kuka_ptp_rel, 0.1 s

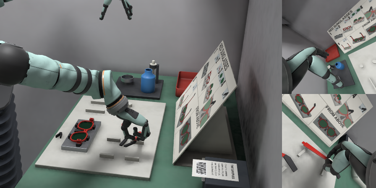R joints 76 75 -88 99 65 -62 100, 565 -358 881, 0 0 -100, 93 -36 0, 0, tips 15 29 90, 16 46 92, 6 38 54. L joints 108 43 -67 90 105 -107 104, 558 33 1155, 0 0 -100, -100 0 0, 81, tips 13 10 103, 18 -89 104, 3 -90 105. Torso joints 246. Base. Camera 370 -1304 1472, 19 89 -41, 98 -20 3

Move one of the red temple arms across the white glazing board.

R: PTP_REL {A1 -0.27, A2 -0.16, A3 -0.01, A4 -0.15, A5 -0.35, A6 0.19, A7 0.12}
R: GRIP(0.3)
